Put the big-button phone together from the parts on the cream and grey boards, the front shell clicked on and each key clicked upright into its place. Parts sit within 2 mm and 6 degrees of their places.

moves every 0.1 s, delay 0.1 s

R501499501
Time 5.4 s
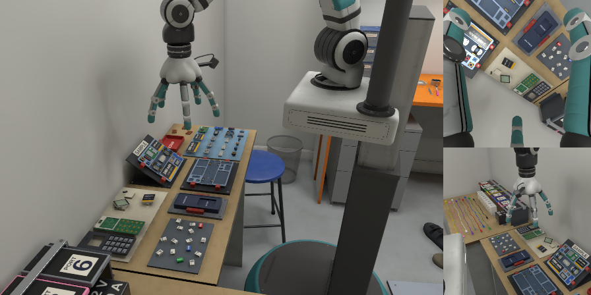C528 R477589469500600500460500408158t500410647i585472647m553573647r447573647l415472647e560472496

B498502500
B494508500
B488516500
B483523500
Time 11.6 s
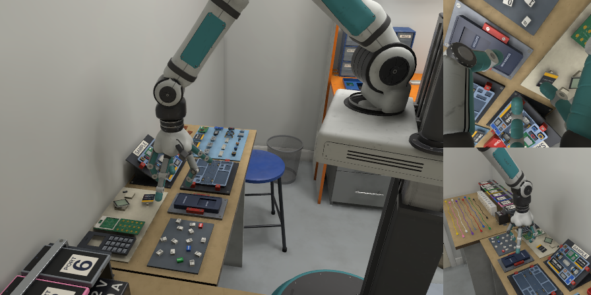C528 R468631454500600496421503562062t500461647i613463629m523532647r477532647l389464631e537493458

R466500518494534498500t500504499m498497499r502497499
R466503518494534497500t500516494i496501504m491488495r509488495l501500501
R469512517494532497500t500501500i500499500m499500500r500499500l498499498
R473523515495528497500t500508498i497501502m495494498r505494498l500500499
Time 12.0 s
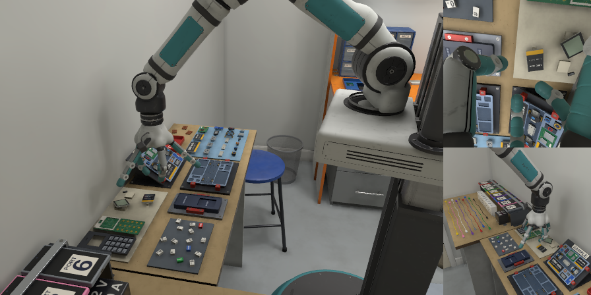C528 R455633460501599488456511589044t500471643i612464630m518525644r482525644l389464631e531500463

R482528510496518498500t500493503i501500499m503504502r497504502l498500498
R492527505498509499500i502500498l498500498
R499516502m503504502r497504502l498499498
hold
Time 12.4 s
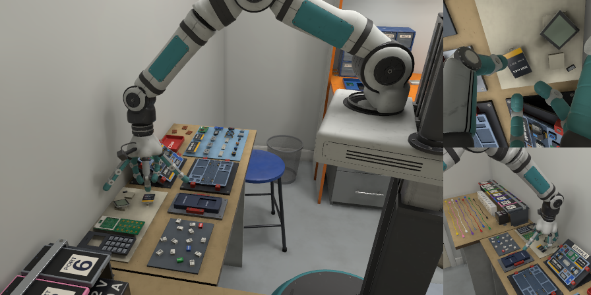C528 R448645464501599483479517596053t500465646i612464629m520528646r480528646l390465632e523514467

Rl496499496
hold
R501501500
R500507499
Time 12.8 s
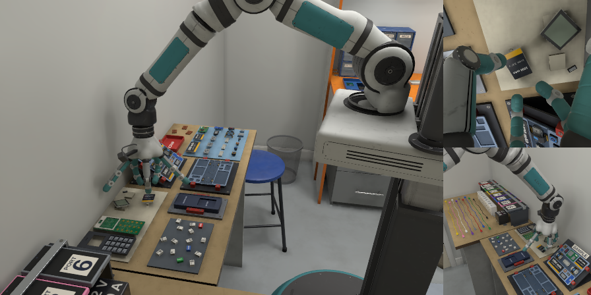C528 R449645464501599483478517596054t500465646i613463629m521528647r480528647l390465632e523514467

R500514498499500498500
R500515498
R501512498
R502507499500499500500
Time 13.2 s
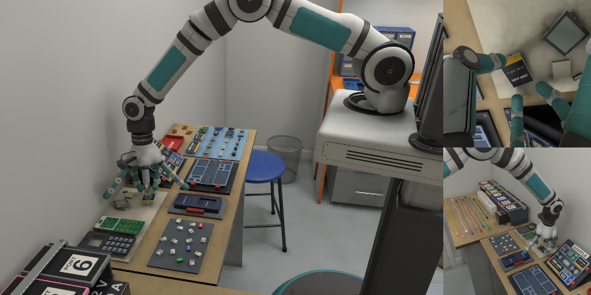C528 R448651463503598482479518596054t500465646i613463629m521528647r480528647l390465632e520519467

R502504499
R501501500500500500500
hold
hold
Rt500501500m499499500r501499500l498499498
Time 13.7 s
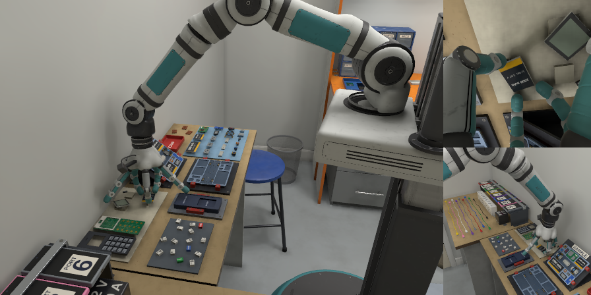C528 R448652463503598482478518596054t500465646i613463629m520528647r480528647l390465632e520520467

Rt500505500m497496500r503496500
Rt500508500m495493500r505493500
Rt500510500m494491500r506491500
Rt500502499i499500501m498498499r502498499
Rt500504498i495501504m498497498r503497498l501500501
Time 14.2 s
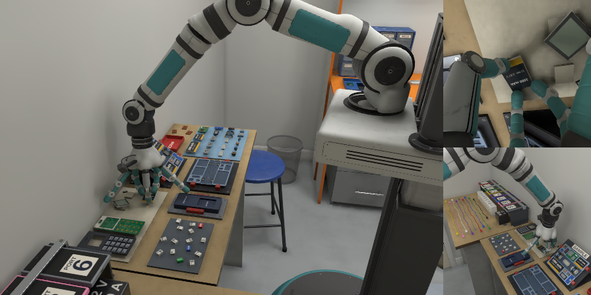C528 R448652463503598482478518596039t500472647i613463629m516521647r484523647l389464631e520520467

Ri494502505m498498498l503501503
Ri494502505l504501504
R501497500i494502505l504501503
Ri494502504l503501503
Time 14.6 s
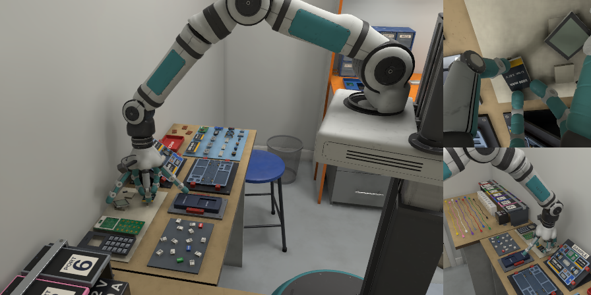C528 R448652463503598482478518596038t500473646i606465635m516521646r484523647l394466635e520520467

R501496501i494502504
R502495501i495502504
R501493501
R501490500i497501502l501500501
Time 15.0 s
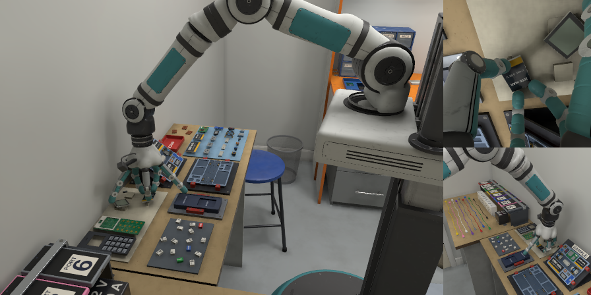C528 R448651463503598482478518596035t500474645i600468639m514520645r485522646l395466636e520518467

R501488500r501497499
R502488500
R501491501t500499502i515495489m500500502r499500502l492497492
Rt500497501m502502501r498502501
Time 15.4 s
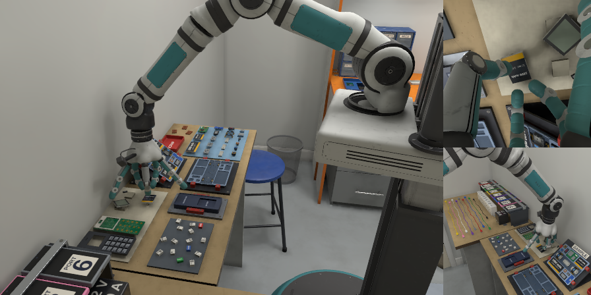C528 R448647463503598482478518596032t500476645i598468640m514520645r486520645l396466637e522516467

R501498501t500501500i509497493m499499500r501498500l494498495
Rt500501500i504499496m499499500r501499500l494499495
Rt500500501m500499500r500499500
Rt500499500i501499499l497499497
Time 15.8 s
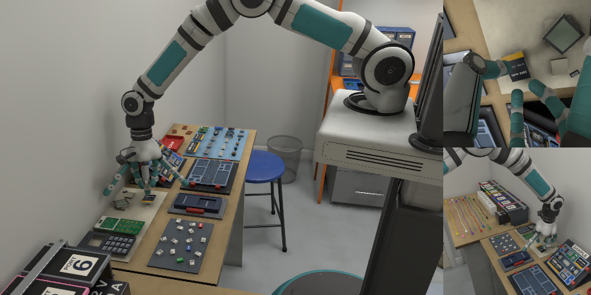C528 R448646463503598482478518596032t500475646i612464630m514520646r486519646l388464630e522515467

Rt500496500i501500499m502503500r497503500
Rt500492500m505507500r495507500
Rt500491501m506509501r494509501
hold
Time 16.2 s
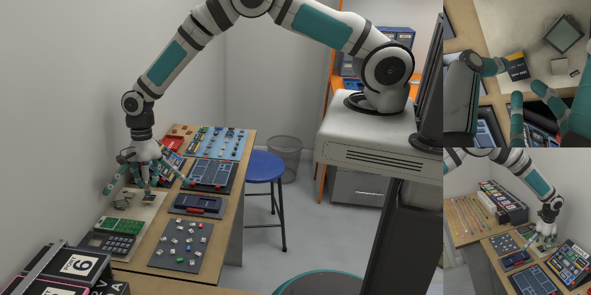C528 R448646463503598482478518596043t500469646i612464629m517523646r483523646l388463629e522515467

Rt500497500i500499500
hold
Rt500499500
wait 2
R508498495509503500500t500498500m501502500r499502500
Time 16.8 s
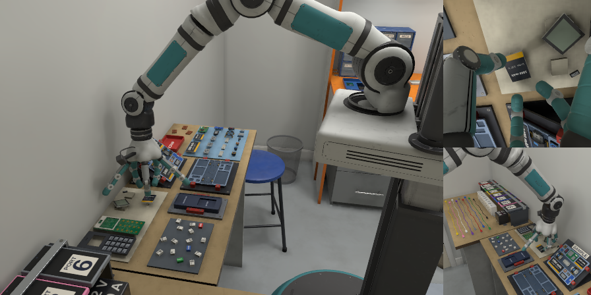C528 R448646463503598482478518596055t500465647i613463629m521529647r479529647l387463629e522516467

R514497490516506501500t500494500m503505500r497505500
R511497490513505501500t500493500m504506500r496506500
hold
hold
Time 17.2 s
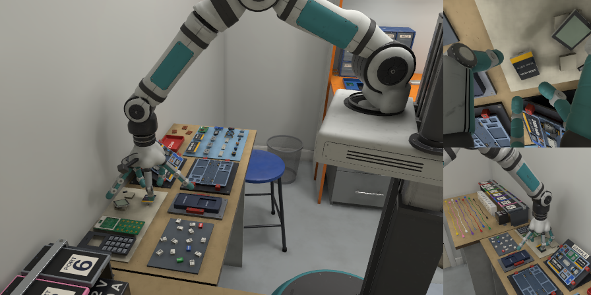C528 R452646460502600498484502599066t500459647i612463629m524533647r476533647l387463629e524511461

hold
R502506500
R502513499
R502514500
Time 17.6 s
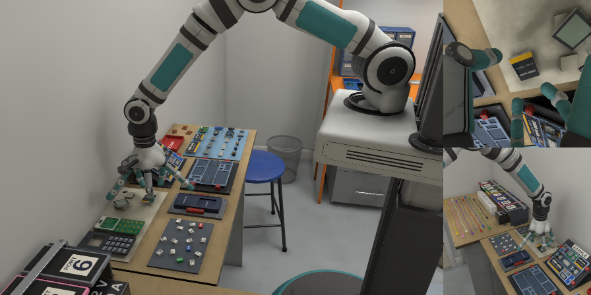C528 R452649460502600498484502599069t500457647i613463629m525535647r475535647l387463629e522514460

R501511500
R501507501
R502505500
R504501496
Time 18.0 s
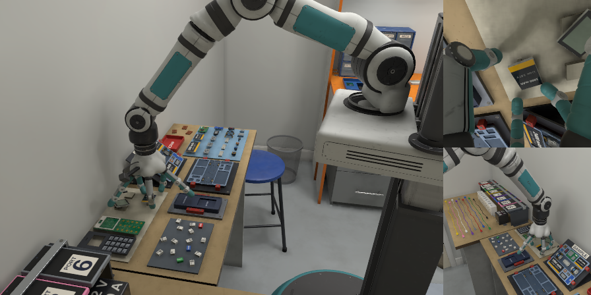C528 R452653460502600498484502599069t500457647i612463629m525535647r475535647l387463629e521516460

R507499492
R509499490
R508499490
R508499490m500499499
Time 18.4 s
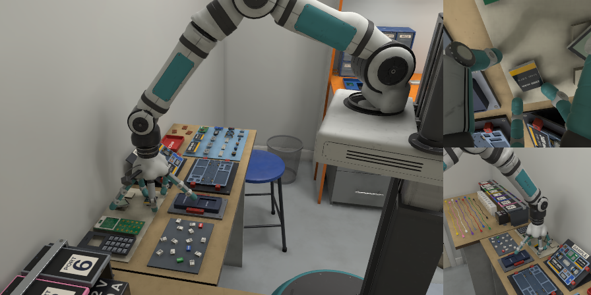C528 R454653456502600498484502599070t500457647i612463629m525536647r475535647l387463629e522514458

R508499490
R508499490
R508499490m500499500
R508499490
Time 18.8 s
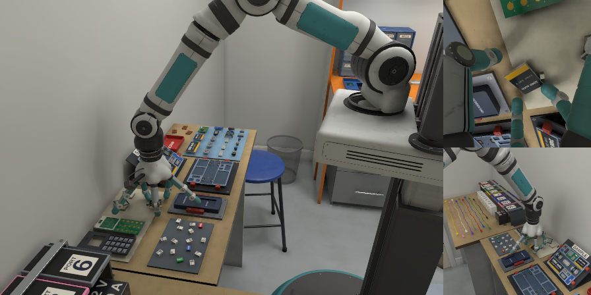C528 R457653451502600498484502599070t500457647i612463629m525535646r475535647l387463629e523513456

R508499491
R505498495
R501496500
R500489502
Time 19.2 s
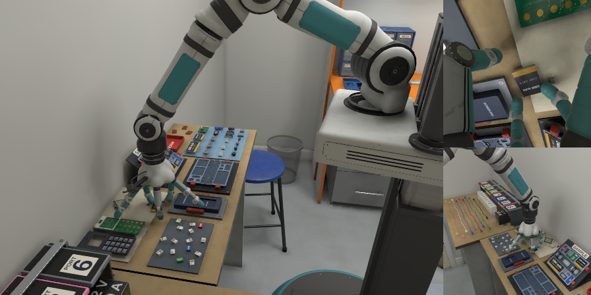C528 R459652449502600498484502599069t500457647i612463629m525534646r475535647l387463629e524512454

R501485501m500501500
R501488500
hold
R501499501
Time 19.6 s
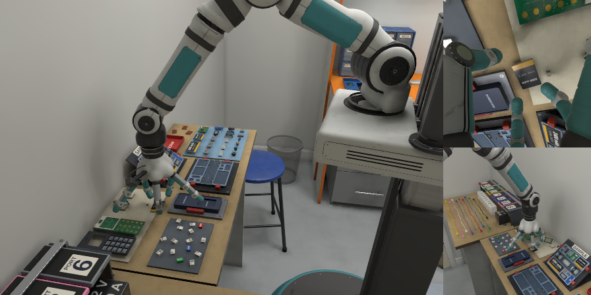C528 R459648449502600498484502599070t500457647i612463629m525535646r475535647l387463629e525509455

R501499501
R501498501t500502500m499499500r502497499
R500493504500505500500t500505500m498496500r503495499
R498488507500511500500t500505500r503495500
R495490511500516500500t500505500m497496500r503496500
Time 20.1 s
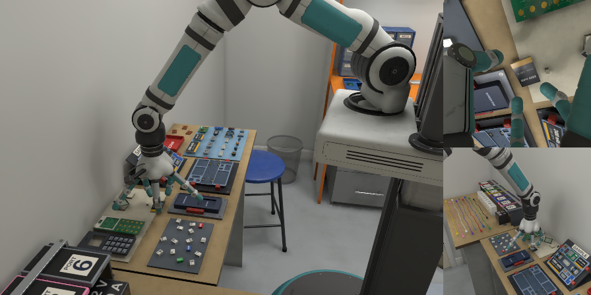C528 R458646451502600498492502600062t500461647i612463629m524532646r477531646l387463629e526508456

R495496512500517500500m497497500
R497500509500512500500t500503499i499501501m498498500r502498499l501500501
Rt500501500i500501500m500499500r500499500l499500500
Rm499499500
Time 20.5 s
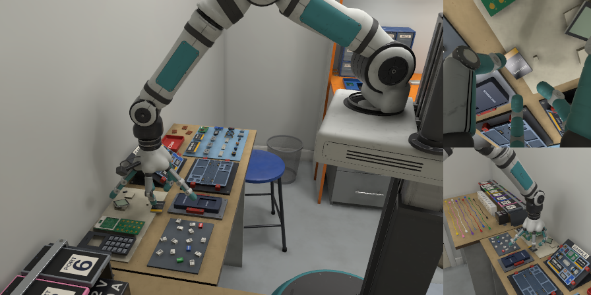C528 R456646454502600498509502600055t500465646i612463630m521530646r480529646l387463629e525508457

Ri501500499
R501500500
R502508500501500501500
R502516500502500502500
R502516500
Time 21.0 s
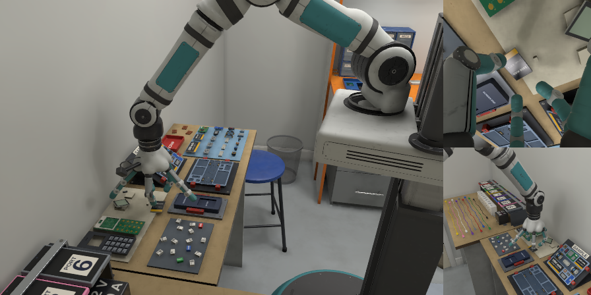C528 R457648454501600499509501600055t500465647i613464629m521529646r479528647l388464630e524510457

R502512500501500501500
R502507500
R502504500
R501502501
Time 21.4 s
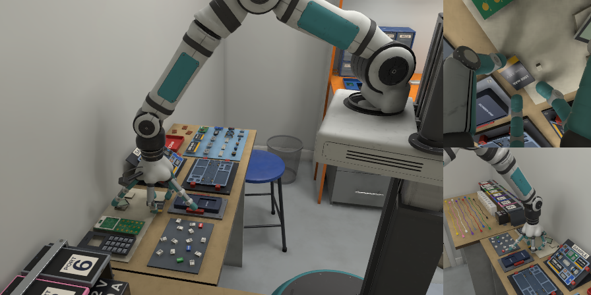C528 R457653454500600500509500600055t500465647i613464629m521529646r479528647l388464630e523512456

hold
hold
Rt500502500m500499500r501499500
Rt500505500m498496500r503496500
Rt500508500m496494500r505493500
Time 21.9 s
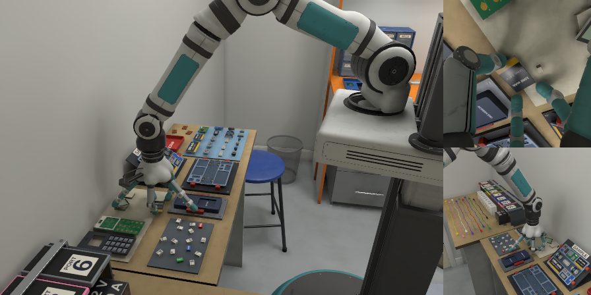C528 R457654454500600500509500600054t500465647i613464629m521529646r479528647l388464630e523513456

Rt500508500m494492500r507492500
Rt500501499m500500499r501499499l500500499
Rt500506498i497501503m497496499r504495498l502501502
Ri495501504l504501503
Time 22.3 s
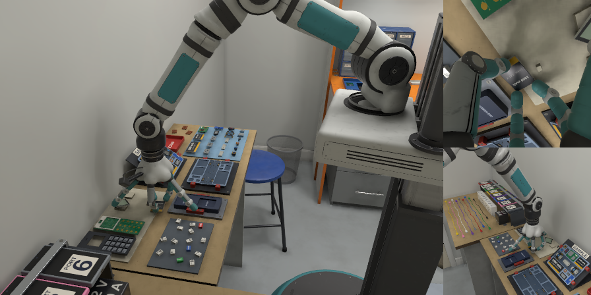C528 R457653454500600500509500600041t500472646i613464629m517524646r483523647l389464631e523513456

R501499500i494502505l504501503
R501499500i494502505m498497499l503501503
R501498500i495502504
R501497500i495502504l499500499
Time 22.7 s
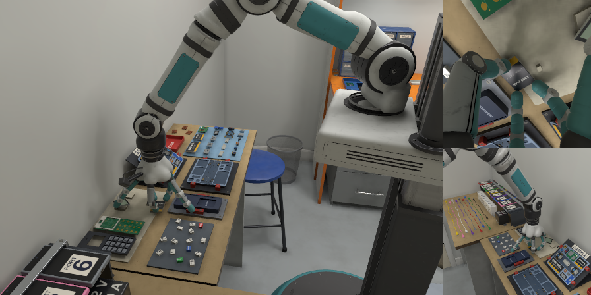C528 R457653454500600500509500600040t500473647i606466635m517524647r483523647l396466637e523513456

R502495500i494502504
R502493501i495501504l501500501
R501490501i495501503l503501502
R501488501
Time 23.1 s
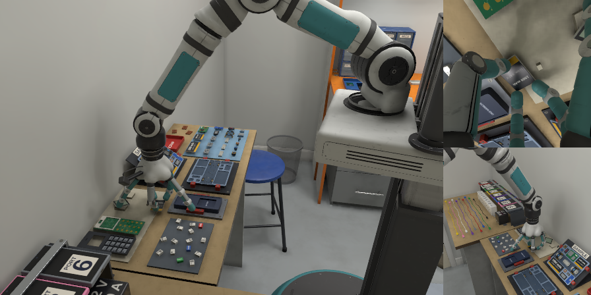C528 R457651454500600500509500600040t500473647i600468639m517524647r483523647l395466637e524511456

R501487500l501500501
R501489500l502500501
hold
Rl500500499
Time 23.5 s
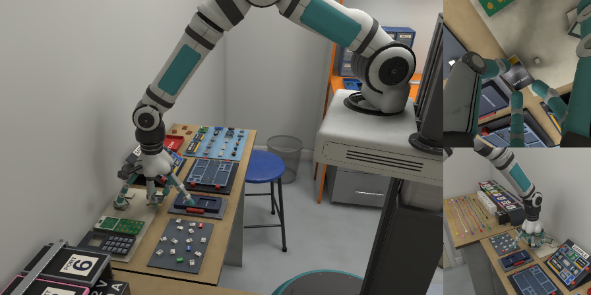C528 R457647454500600500509500600040t500473647i597468641m517524647r483523647l399467639e525508456

R501499501l501501501
Rl503501502
R503498501500498500500
R510498500500489500500l501501501
